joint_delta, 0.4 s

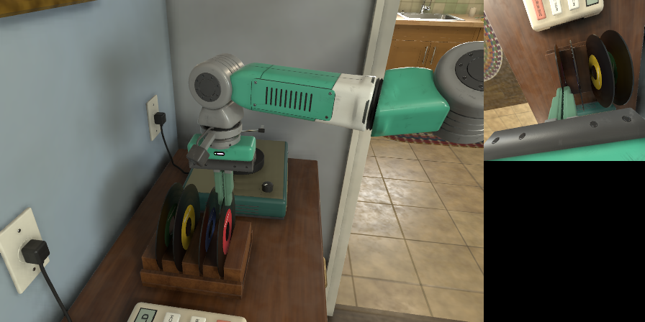R joints -48 58 74 67 -55 -93 -104, 565 149 179, -3 0 -100, 100 0 -3, 1. Torso joints 408. Base. Camera 455 679 565, 13 -86 -49, -99 -15 1

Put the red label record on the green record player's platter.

R497506494514496484495499 B500500500
